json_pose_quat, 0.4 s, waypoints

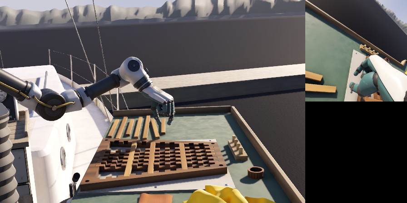R 654 -264 76, 1 -2 -100, 72 -70 2, 10, tips 15 30 124, 15 65 126, 6 44 74, -10 40 66, -22 40 59. Base. Camera -20 -1443 448, 46 86 -21, 88 -48 -5
{"arm": {"position": [0.654, -0.264, 0.076], "rotation": [0.009, 0.921, 0.389, 0.002], "gripper": 0.010, "thumb": [0.015, 0.030, 0.124], "index": [0.015, 0.065, 0.126], "middle": [0.006, 0.044, 0.074], "ring": [-0.010, 0.040, 0.066], "little": [-0.022, 0.040, 0.059]}, "base": [0.000, 0.000, 0.000]}

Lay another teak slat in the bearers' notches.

{"arm": {"position": [0.653, -0.264, 0.076], "gripper": 0.009, "index": [0.015, 0.064, 0.126], "middle": [0.006, 0.043, 0.074], "little": [-0.021, 0.040, 0.060]}, "base": [0.028, -0.012, 0.190]}
